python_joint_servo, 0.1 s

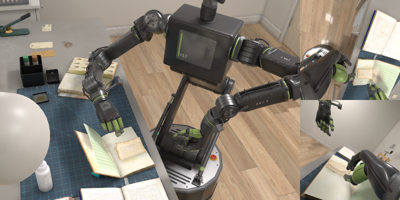R joints 33 41 -30 101 86 -50 -27, 517 -114 79, 17 48 -86, 55 68 49, 13, tips 14 20 125, 21 45 116, 5 50 115, -10 41 60, -21 40 55. L joints 119 49 -129 114 103 -39 156, 480 109 131, 27 -87 -41, -7 -45 89, 14, tips 15 -27 124, 15 -67 125, 7 -43 74, -10 -40 66, -22 -39 59. Torso joints 302. Camera 1280 329 1024, -69 -30 -65, -46 89 8
right.servo_j([0.577, 0.711, -0.515, 1.762, 1.509, -0.880, -0.467])
right.gripper.move(0.013)
right.move_thumb(0.014, 0.020, 0.125)
right.move_index(0.021, 0.045, 0.116)
right.move_middle(0.005, 0.050, 0.115)
right.move_ring(-0.010, 0.041, 0.060)
right.move_little(-0.021, 0.040, 0.055)
left.servo_j([2.081, 0.850, -2.245, 1.995, 1.800, -0.673, 2.717])
left.gripper.move(0.014)
left.move_thumb(0.015, -0.027, 0.124)
left.move_index(0.015, -0.067, 0.125)
left.move_middle(0.007, -0.043, 0.074)
left.move_ring(-0.010, -0.040, 0.066)
left.move_little(-0.022, -0.039, 0.059)
torso.move(0.302)

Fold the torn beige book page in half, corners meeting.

right.servo_j([0.460, 0.698, -0.436, 1.784, 1.601, -0.774, -0.586])
right.gripper.move(0.010)
right.move_index(0.021, 0.041, 0.113)
right.move_middle(0.005, 0.046, 0.112)
left.servo_j([2.029, 0.871, -2.168, 2.045, 1.563, -0.711, 2.787])
left.gripper.move(0.013)
left.move_thumb(0.015, -0.026, 0.124)
left.move_little(-0.021, -0.039, 0.060)
torso.move(0.303)
